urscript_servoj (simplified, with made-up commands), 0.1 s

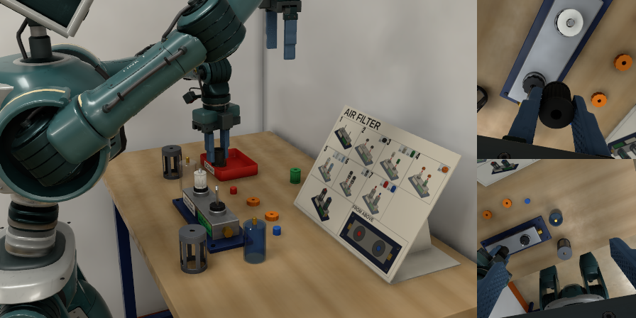R joints 124 4 -86 52 -66 115 -126, 480 -27 477, 0 0 -100, 0 -100 0, 110. L joints 86 49 -81 120 -90 96 7, 385 175 187, 0 0 -100, 90 45 0, 31. Torso joints 452. Base. Camera 156 -1096 674, 20 91 -36, 98 -22 -1
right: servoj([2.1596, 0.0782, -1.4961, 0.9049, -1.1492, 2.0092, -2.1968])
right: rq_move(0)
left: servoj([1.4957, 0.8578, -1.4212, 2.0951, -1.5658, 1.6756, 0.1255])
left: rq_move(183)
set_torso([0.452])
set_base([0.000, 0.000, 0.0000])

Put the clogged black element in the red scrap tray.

left: servoj([1.4749, 1.0003, -1.4088, 2.0492, -1.5784, 1.6675, 0.0145])
left: rq_move(255)
